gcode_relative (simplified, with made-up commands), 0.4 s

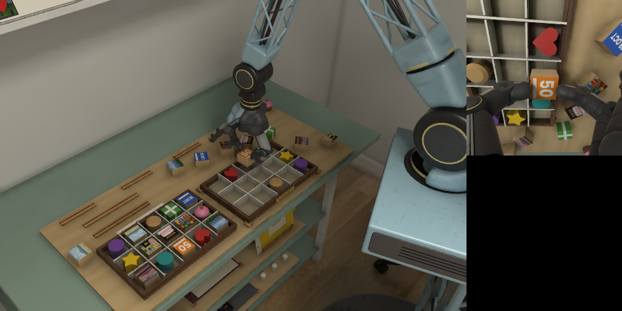R 565 -142 80, 3 -2 -100, 94 -35 4, 34, tips 0 -30 158, 30 116 164, 0 27 160, -30 115 165. Base. Camera 170 917 987, 30 -72 -63, -92 -40 2

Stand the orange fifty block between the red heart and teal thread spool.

G91 G1 X-0.4 Y1.4 Z-2.9 A0.2 B-0.3 C-0.2 S29.9
